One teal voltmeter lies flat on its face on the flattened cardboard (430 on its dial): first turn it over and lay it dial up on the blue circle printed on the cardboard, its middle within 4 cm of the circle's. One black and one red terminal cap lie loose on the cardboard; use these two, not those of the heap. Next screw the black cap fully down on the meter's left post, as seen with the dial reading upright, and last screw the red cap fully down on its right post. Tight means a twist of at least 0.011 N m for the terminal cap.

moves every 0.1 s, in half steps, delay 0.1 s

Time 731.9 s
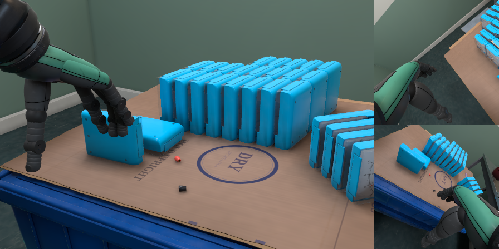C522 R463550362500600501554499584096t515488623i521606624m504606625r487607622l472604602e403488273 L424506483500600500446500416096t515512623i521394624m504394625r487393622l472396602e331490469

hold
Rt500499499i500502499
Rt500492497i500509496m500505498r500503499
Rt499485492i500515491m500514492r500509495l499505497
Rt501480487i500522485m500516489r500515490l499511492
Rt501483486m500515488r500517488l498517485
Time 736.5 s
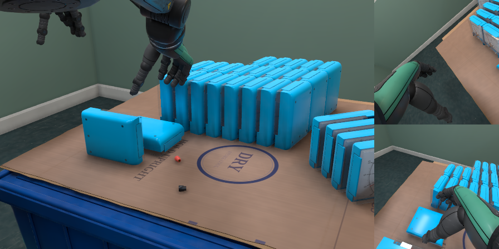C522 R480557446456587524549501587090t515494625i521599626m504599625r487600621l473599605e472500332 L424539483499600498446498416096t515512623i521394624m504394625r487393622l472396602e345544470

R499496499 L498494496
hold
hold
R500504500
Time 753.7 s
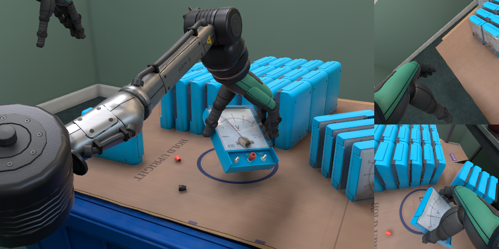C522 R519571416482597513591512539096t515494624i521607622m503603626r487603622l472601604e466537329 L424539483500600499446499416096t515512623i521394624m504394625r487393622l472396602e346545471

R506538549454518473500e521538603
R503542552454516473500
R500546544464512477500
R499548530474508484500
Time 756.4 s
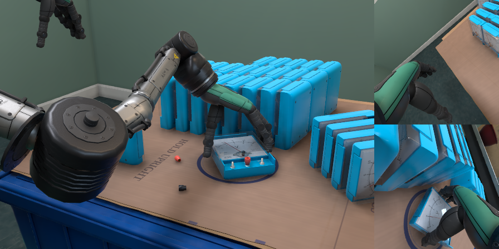C522 R521586428505597475598500521096t515489623i521607621m504605626r487605622l472603603e467547353 L424539483500600499446499416096t515512623i521394624m504394625r487393622l472396602e346545471

Ri500507497
Rt501496498i500504499
R500500500t501499499i500501501l500504498
R500486500t501500500i500498502r501501500
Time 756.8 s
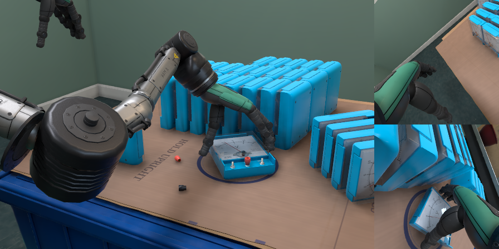C522 R521586428505597475598500521096t515482621i521615619m504609624r487610620l472606601e467547353 L424539483500600499446499416096t515512623i521394624m504394625r487393622l472396602e346545471

R500458500t500501500i500497502
R500436500t500501501i500496503
R500428497i500496503
R500430497i500497502
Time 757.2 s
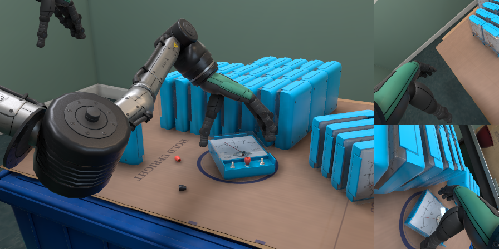C522 R521577428505597475598500521096t515483621i521612621m504609624r488611620l472608600e469545354 L424539483500600499446499416096t515512623i521394624m504394625r487393622l472396602e346545471

R499430499t500501500
R500446500
R500472500
hold
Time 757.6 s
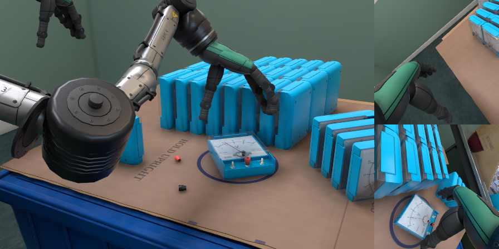C522 R521565428505597475598500521096t515484621i521609623m504609624r488611620l472608600e470542356 L424539483500600499446499416096t515512623i521394624m504394625r487393622l472396602e346545471

hold
R501498499
Rm500499500
Rt500501500i498499500m500485500r500492502l500498501
Rt500502501i496498500m501452487r499466499l501479507
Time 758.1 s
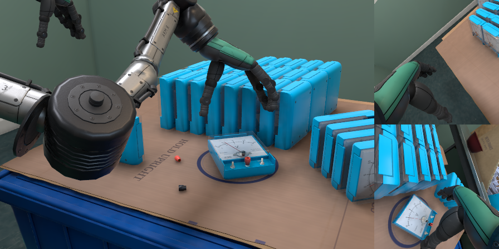C522 R521564427505597475598500521096t515484621i521609623m504608624r488610620l472607600e470542356 L424539483500600499446499416096t515512623i521394624m504394625r487393622l472396602e346545471

Rt500503502i495497501m502440464r501438476l505446499
Ri496498501m502458456r502443450l506437472
Rm502483467r502469453l505458456
Rr501494474l501487465
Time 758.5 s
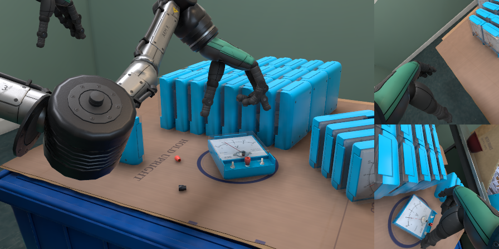C522 R521564427505597475598500521074t515487623i516606623m506546584r489542584l478543587e470542356 L424539483500600499446499416096t515512623i521394624m504394625r487393622l472396602e346545471

Rm500498494r501499494l500500483
Rr500500498l500500494
R500500500507486504500t500510502i500495502r500500496l501500497
R501504501521460509500t500516502i500489502
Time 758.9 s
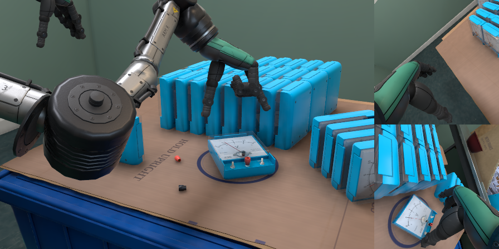C522 R521564428505597475598500522072t515488623i515606624m506543574r490540569l478539560e470542355 L424539483500600499446499416096t515512623i521394624m504394625r487393622l472396602e346545471

R501506499530440515500t500515501i500489501e495482407
R498506496533432515500t500510500i500488500
R491508492531428511500t500509500i500489500
R483512486528424505500t500512500i500488500
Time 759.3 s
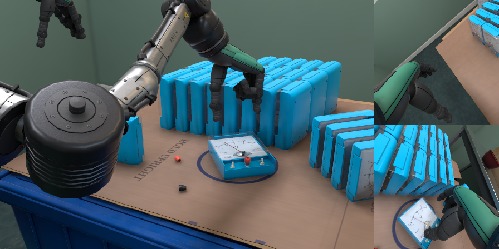C522 R521566428502600496581501559047t515505625i515590625m506543574r490541566l479539560e469538336 L424539482500600499446499416096t515512623i521394624m504394625r487393622l472396602e346545471

R473514477521424495500t500512500i500488500e470494424
R461520466512426484500t500510500i500489500e460522437
R449528452502432469500t500509500i500488500e445546439
R436536439492440456500t500509500i500489500
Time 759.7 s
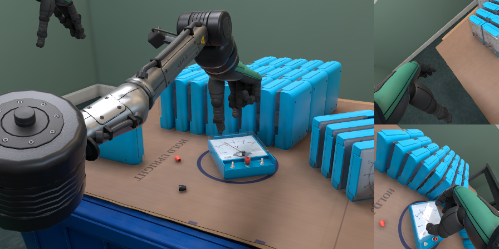C522 R515570423507599510540489591025t515519625i515575626m506543574r490541566l479539559e461540322 L424539483500600499446499416096t515512623i521394624m504394625r487393622l472396602e346545472

R428538431484452444500t500505500i500494500
R422540426479466435500t500504500i500496500
R420540424476478430500t500503499i500496499
R420542424476486427500t500508498i500491498m500500497r500500497l500500498
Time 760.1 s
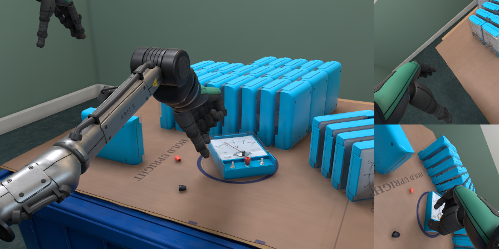C522 R502577408544590507505490599014t515526625i516567626m506543574r490541566l479539559e439551307 L424539482500600499446499416096t515512623i521394624m504394625r487393622l472396602e346545472

R438530441479492441500t500502500i500499500m500501500r500499500l500500501
R465512470488496469500m500500501r500500501l500500501
hold
R500502500t500499500m500500501
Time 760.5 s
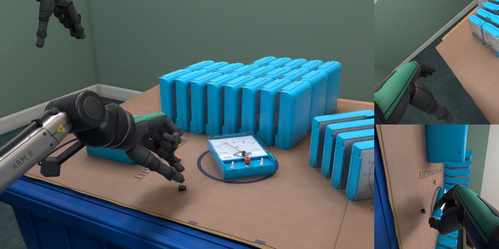C522 R493581398571570501498500600010t515529625i516564625m506543574r490540566l479539560e423553300 L424538482500600499446499416096t515512623i521394624m504394625r487393622l472396602e346545472

hold
R500504500500496500500
R500514500500488500500
R500522500501486501500
